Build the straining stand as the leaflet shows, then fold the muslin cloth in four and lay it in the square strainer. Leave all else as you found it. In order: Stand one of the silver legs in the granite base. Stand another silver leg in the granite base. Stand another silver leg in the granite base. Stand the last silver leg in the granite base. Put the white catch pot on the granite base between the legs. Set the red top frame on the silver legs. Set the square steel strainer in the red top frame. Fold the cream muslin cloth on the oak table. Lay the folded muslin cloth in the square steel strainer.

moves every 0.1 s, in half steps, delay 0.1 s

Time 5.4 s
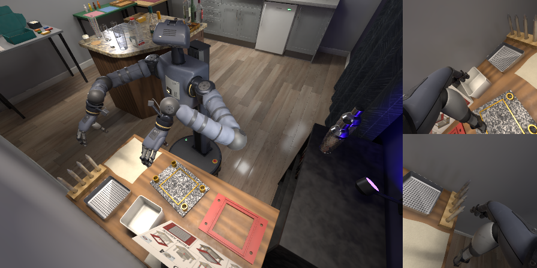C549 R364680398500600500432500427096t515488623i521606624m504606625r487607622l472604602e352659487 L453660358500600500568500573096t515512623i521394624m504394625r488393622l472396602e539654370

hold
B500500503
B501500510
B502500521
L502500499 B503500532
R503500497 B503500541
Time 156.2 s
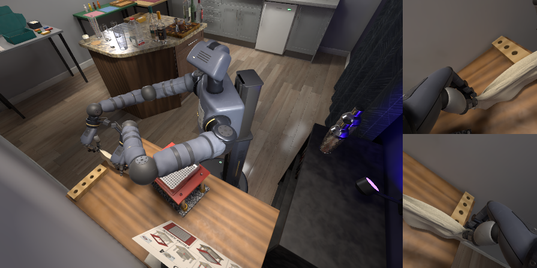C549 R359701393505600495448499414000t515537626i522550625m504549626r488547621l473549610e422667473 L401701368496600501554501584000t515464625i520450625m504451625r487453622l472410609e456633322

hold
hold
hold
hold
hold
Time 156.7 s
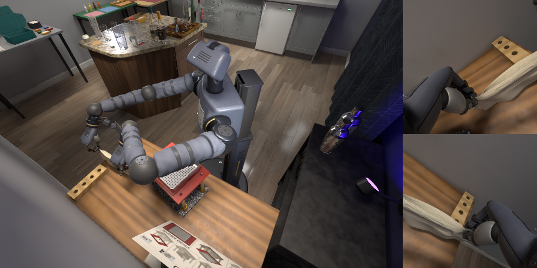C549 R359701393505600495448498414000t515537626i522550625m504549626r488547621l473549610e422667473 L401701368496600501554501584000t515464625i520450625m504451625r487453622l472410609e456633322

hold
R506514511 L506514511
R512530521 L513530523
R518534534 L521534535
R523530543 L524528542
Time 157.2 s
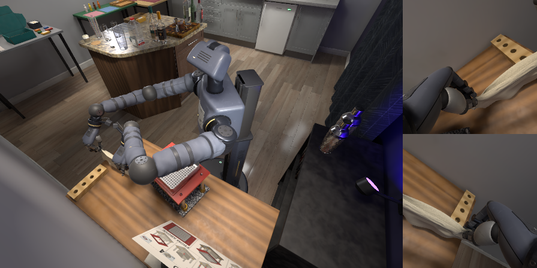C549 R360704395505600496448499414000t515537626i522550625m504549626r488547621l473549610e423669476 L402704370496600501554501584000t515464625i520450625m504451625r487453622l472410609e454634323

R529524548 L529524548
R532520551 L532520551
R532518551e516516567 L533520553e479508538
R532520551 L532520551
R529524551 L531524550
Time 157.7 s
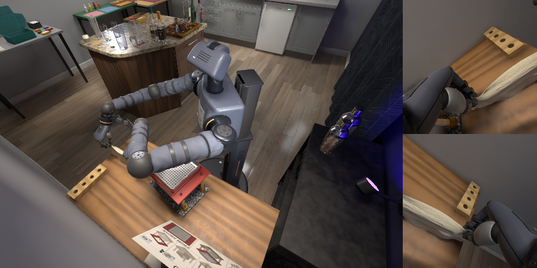C549 R368710408504600495448498414000t515537626i522550625m504549626r488547621l473549610e426676492 L409710383496600501554501584000t515464625i520450625m504451625r487453622l472410609e449638331

R528530550 L528530547
R527536545 L528536544
R525542544 L527542542
R525546544 L525546544
R525546544 L525546544e486528545
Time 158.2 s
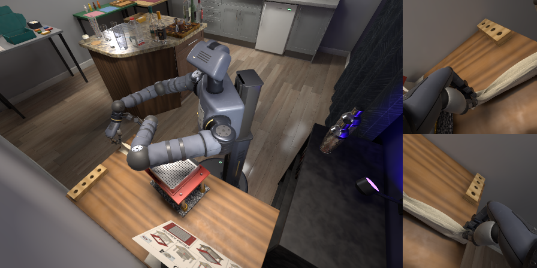C549 R376720422504600495448498414000t515537626i522550625m504549626r488547621l473549610e434683509 L418720397496600501554501584000t515464625i520450625m504451625r487453622l472410609e444647344

R524544539 L526544541
R523542538 L523540538
R521536535 L522538533
R518530529 L518530529
R515520521 L515520521
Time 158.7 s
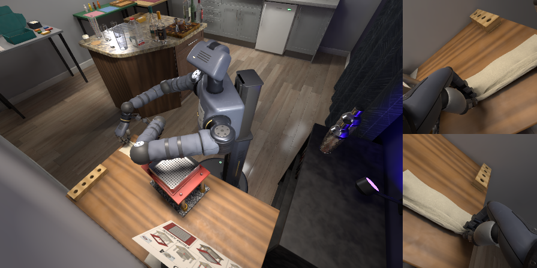C549 R381730431504600495448498414000t515537626i522550625m504549626r488547621l473549610e440686517 L423730406496600501554502584000t515464625i520450625m504451625r487453622l472410609e442653353

R510510515 L509510514
R504502507 L505504506
L501500502
hold
hold
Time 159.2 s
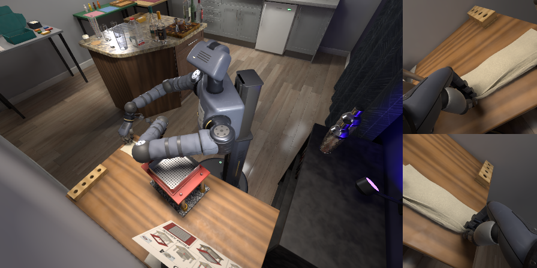C549 R384733435505600495448498414000t515537626i522550625m504549626r488547621l473549610e443687520 L425733410496600501554501584000t515464625i520450625m504451625r487453622l472410609e441656357

hold
Rt502518494m500496498r500501500 Li500508497
Rt501511496i499498499m500501499r499505501l499505500 Lt500492497i500502499m500498500r500496500l500505501
Rt501499498i499510502m500510500r500510500l498511501 Lt500501499i501491501m500489501r499489500l500513502
Rt500491499i500516501m500511499r499521502l499516500 Lt499508500i500484501m500488500r499484501l501518500
Rt501489499i499517500m500515500r500515500 Lt500509500i500483501m500487500r500485500l501514499
Ri500511499 Li500487499m500491500
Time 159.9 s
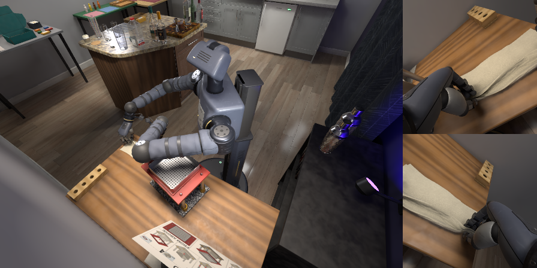C549 R384733435505600495448498414011t515533624i521559627m504559625r487562623l471562610e443687520 L425733410496600501554501584012t515468625i521441627m504441625r487440622l472426610e441656357

Rt500496500i500505499m500506501r501502499l501505499 Lt500503500i500495499
Lr500498500l500502500
Rl501503500 L501500502l500501500
R505498506 L504498507
R509496514 L509496514e501514507
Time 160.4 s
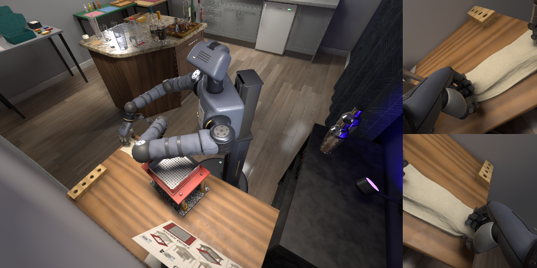C549 R384733435505600495448498414025t515527624i521567626m504567626r488567622l473569609e443687520 L426733410496600501554501584025t515473625i521433626m504433625r487433622l473431609e441656357

R511494520 L512494518e501518507
R511490517 L512492518e502522509
R509482514 L509482514e503520503
R506470508 L505470509
R503454503 L503454503e497476500
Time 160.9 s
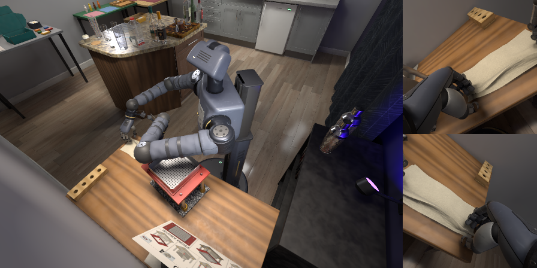C549 R386730439505600495448498414025t515527624i521567626m504567626r488567622l473569609e445685524 L428730414496600501554501584025t515473625i521433626m504433625r487433622l473431609e442660359

R500442500 L500442500e495450497
R499438498 L502440499e496440501
R500442500 L500444500e496440501
R500456500e494484502 L500456500e500454500
R502474499e494488502 L500472500
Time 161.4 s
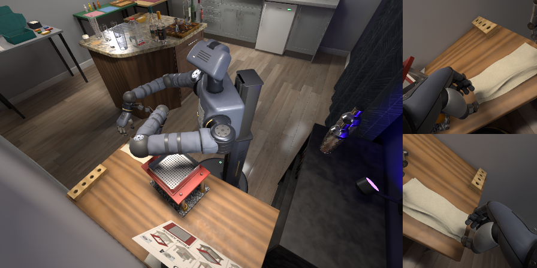C549 R386715439504600495448498414025t515527624i521567626m504567626r488567622l473569609e443680525 L428715414495600501554501584025t515473625i521433626m504433625r487433622l473431609e441649359

R500488500
L499496498
hold
hold
R502502496t500498500i500502500m500502500r500503500l500502500 L497496487500504500500e502478490
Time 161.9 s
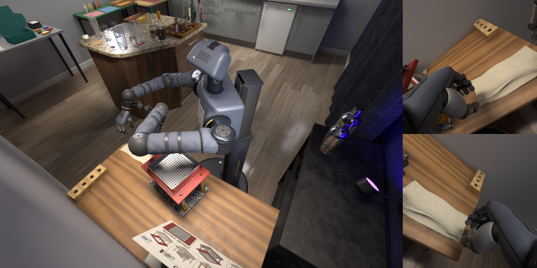C549 R386713439505600495448499414025t515527624i521567626m504567626r488567622l473569609e442678525 L428713414496600501554501584025t515473625i521433626m504433625r487433622l473431609e441646358

R503504495 L493488469498510501500e507454476
R506504492 L487478446498516501500e513448450
R510504490501500502500 L483470429498520501500
R513508487 L478464417498522501500
R513510484501500502500 L478462410497524500500
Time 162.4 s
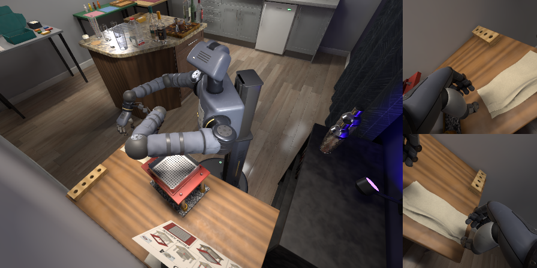C549 R388714437504600496448499414029t515525624i521569626m504569626r488570622l473571609e442679525 L424707399495600501566503575025t515473625i521433626m504433625r487433622l473431609e445634343

R514512483 L475462407497526500500
R516514482501500502500 L475462407498526501500e563464394
R519516479 L477462405497526503500e572472395
R522516477503500503500 L478460407497528503500e580492396
R524518475 L477462405498526501500e588500402
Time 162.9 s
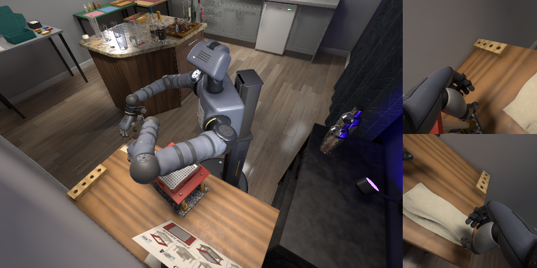C549 R392718432502600497448499414029t515525624i521569626m504569626r488570622l473571609e442681523 L418697375494600500582505557025t515473625i521433626m504433625r487433622l473431609e463628314

R524518475501500502500 L475462407498526501500
R522518477501500502500 L475462407496526501500
R522518477 L475460407496526501500
R519516479501500502500 L475460407497526503500
R516514482503500503500 L477462405497528503500e587512455
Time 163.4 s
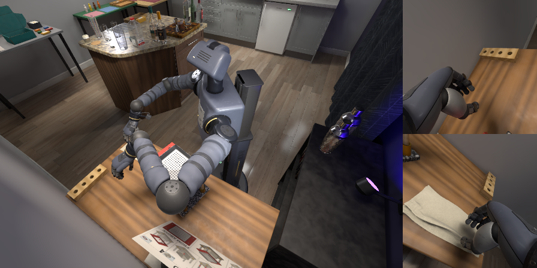C549 R398723426501600498448499414029t515525624i521569626m504569626r488570622l473571609e442684521 L412687352493600499592506538025t515473625i521433626m504433625r487433622l473431609e482629298

R513514484 L478462407498528501500e577512465
R511514488 L478462410498526501500e567510474
R508514494 L478466417497522503500
R503512497 L481470430497520503500
R502510499 L486480452498514501500
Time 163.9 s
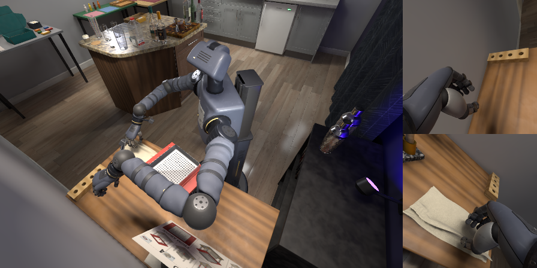C549 R401727423500600499448499414029t515525624i521569626m504569626r488570622l473571609e442687518 L405677327491600499599509514025t515473625i521433626m504433625r487433622l473431609e503632288

R500506500 L492488471498508501500
R500504500 L497494487
L500498497499502498500
hold
L500500500500500500500
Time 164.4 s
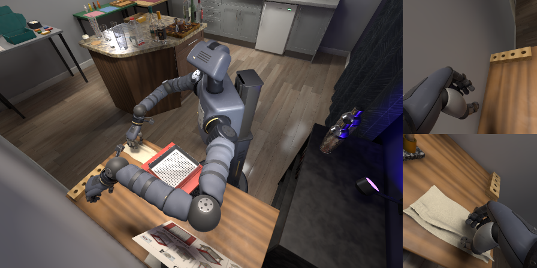C549 R401728423500600499448499414029t515525624i521569626m504569626r488570622l473571609e442688518 L404676323491600499599509509025t515473625i521433626m504433625r487433622l473431609e504633288

hold
R500508500 L501500502
R500520500
R501528502498500501500
R501528502
R500522500
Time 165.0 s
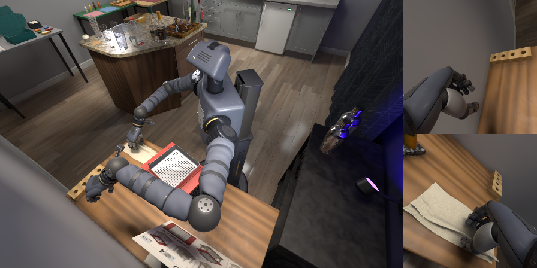C549 R401733423499600499448498414029t515525624i521569626m504569626r488570622l473571609e444690518 L404676323491600499599509510025t515473625i521433626m504433625r487433622l473431609e504633288

R500516500
R500508500
hold
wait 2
R501502504t500491500i500509500m500508500r500508500l500509500
R504502507t501480500i500517500m500516500r500516500l500517500
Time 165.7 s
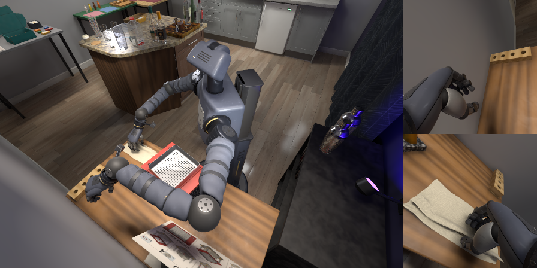C549 R401735423499600499448498414029t515525624i521569626m504569626r488570622l473571609e444690518 L404676323491600499599509510025t515473625i521433626m504433625r487433622l473431609e504633288

R506502511t501477499m500515500r500515500
R506502511t501480498
Rt500488498m500504499l500502500
Rt499499500
Rt499506502i500499500m500498500r500494500l500493500
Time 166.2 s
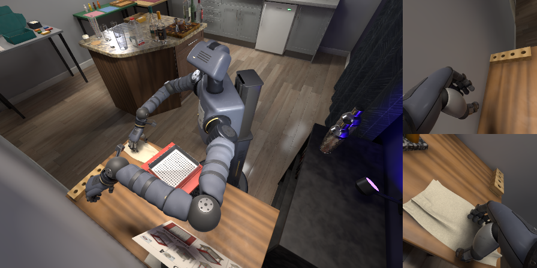C549 R402735425499600498448498414071t516500623i521585626m504585625r488586622l473588609e445690520 L404676323491600499599509510025t515473625i521433626m504433625r487433622l473431609e504633288

Rt500512502i500496500m500497500l500493500
Rt501515501i500494500m500496500
hold
Rt500509500i500495500m500496500r500497500l500498500
Rt499495499i500506499m500504500r500506500l501504500
